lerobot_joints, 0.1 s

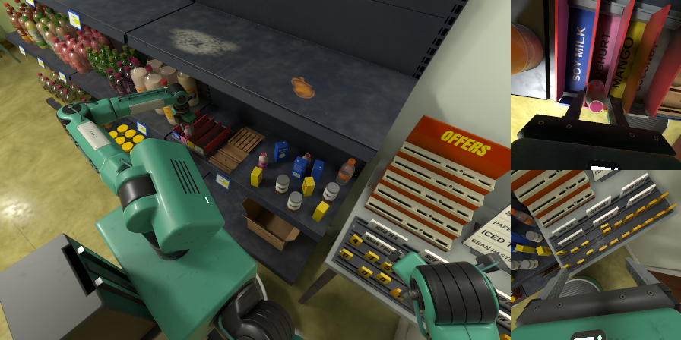R joints 132 85 -80 132 -73 113 -120, 357 -409 372, 41 -9 -91, -21 -98 0, 110. L joints 73 95 -79 107 90 -84 22, 422 589 65, 0 0 -100, 16 -99 0, 43. Torso joints 440. Base. Camera 39 -248 916, 43 41 -81, 71 -70 2
{"right_j1.pos": 131.9, "right_j2.pos": 84.9, "right_j3.pos": -79.6, "right_j4.pos": 131.7, "right_j5.pos": -73.0, "right_j6.pos": 113.2, "right_j7.pos": -119.8, "right_grip.pos": 100, "left_j1.pos": 73.4, "left_j2.pos": 94.8, "left_j3.pos": -79.5, "left_j4.pos": 107.4, "left_j5.pos": 89.5, "left_j6.pos": -83.9, "left_j7.pos": 21.9, "left_grip.pos": 39, "t1.pos": 440.3, "forward.pos": 0.0, "left.pos": 0.0, "turn_left.pos": 0.0}

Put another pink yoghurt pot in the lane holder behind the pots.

{"right_j1.pos": 131.9, "right_j2.pos": 84.9, "right_j3.pos": -79.6, "right_j4.pos": 131.7, "right_j5.pos": -73.0, "right_j6.pos": 113.2, "right_j7.pos": -119.8, "right_grip.pos": 100, "left_j1.pos": 74.2, "left_j2.pos": 95.0, "left_j3.pos": -77.9, "left_j4.pos": 107.6, "left_j5.pos": 90.2, "left_j6.pos": -86.3, "left_j7.pos": 21.9, "left_grip.pos": 39, "t1.pos": 440.3, "forward.pos": 0.0, "left.pos": -0.1, "turn_left.pos": 0.0}
